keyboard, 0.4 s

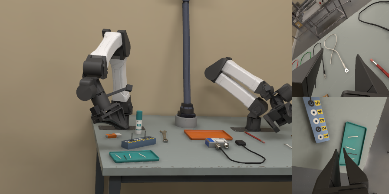R -55 428 1666, 49 86 -11, 59 -42 -69, 14. L 570 420 1880, -1 38 -93, -73 63 26, 75. Camera 523, 1 19 98, 100 -6 0

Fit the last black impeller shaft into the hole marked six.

R> d1 f2 s17 k11 q10 j7
